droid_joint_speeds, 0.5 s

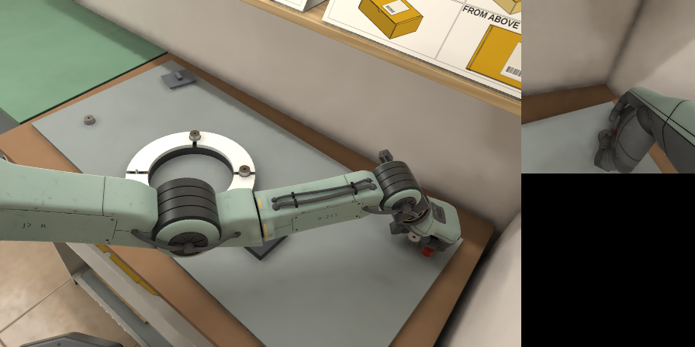R joints 35 63 35 3 -59 19, 805 -463 797, 18 16 -97, 65 -76 0, 20, tips 23 29 129, 23 84 131, 8 52 89, -13 48 80. Torso joints 442. Base. Camera 168 -549 1510, 53 45 -72, 68 -73 5

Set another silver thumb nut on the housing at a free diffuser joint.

[0.00, 0.00, -0.13, 0.01, 0.13, -0.01, 0.83, 0.000, 0.000, 0.000, 0.000, 0.000, 0.000, 0.000, 0.000, 0.000, 0.000, 0.000, 0.000, 0.000, 0.000, 0.000, 0.000]
